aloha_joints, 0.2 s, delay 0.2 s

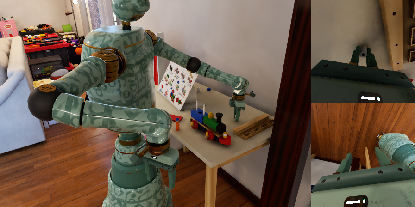R joints 82 95 -94 118 -123 88 -76, 320 -467 181, 0 0 -100, -96 26 0, 68. L joints 59 27 -63 54 87 -93 65, 561 274 26, 0 0 -100, 26 -97 0, 19. Torso joints 373. Base. Camera 500 -999 711, -29 86 -43, 96 29 -6
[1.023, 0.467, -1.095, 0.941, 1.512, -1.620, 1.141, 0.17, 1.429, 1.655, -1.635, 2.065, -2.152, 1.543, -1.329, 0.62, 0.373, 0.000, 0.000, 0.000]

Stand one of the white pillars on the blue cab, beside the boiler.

[1.036, 0.517, -1.090, 1.061, 1.560, -1.704, 1.212, 0.00, 1.429, 1.657, -1.635, 2.067, -2.153, 1.543, -1.328, 0.62, 0.373, 0.000, 0.000, 0.000]
